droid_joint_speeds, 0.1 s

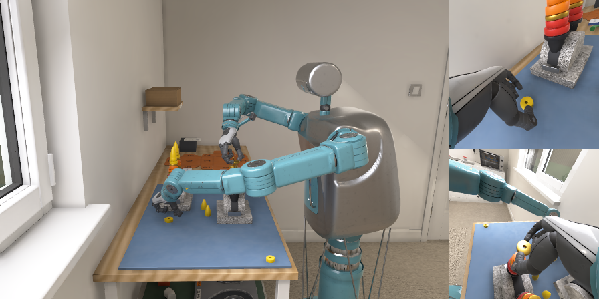R joints 118 29 -94 108 106 -45 35, 439 50 228, -33 27 -90, 63 78 0, 17, tips 17 24 107, 17 68 108, 6 44 66. L joints 90 19 -89 49 110 -43 -4, 682 63 36, -21 -37 -91, -88 48 0, 28, tips 16 -17 107, 16 -77 108, 6 -43 74. Torso joints 205. Base. Camera 514 1286 573, -3 -97 -23, -100 2 1

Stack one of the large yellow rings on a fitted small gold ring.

[-0.02, 0.00, -0.03, 0.02, -0.05, 0.04, 0.03, 0.86, 0.000, 0.000, 0.000, 0.000, 0.000, 0.000, 0.000, 0.000, 0.000, -0.02, 0.00, 0.01, -0.01, 0.00, 0.00, -0.02, 0.74, 0.006, -0.013, -0.008, 0.007, 0.014, -0.007, 0.000, 0.000, 0.000, 0.000, 0.000, 0.000, 0.00]
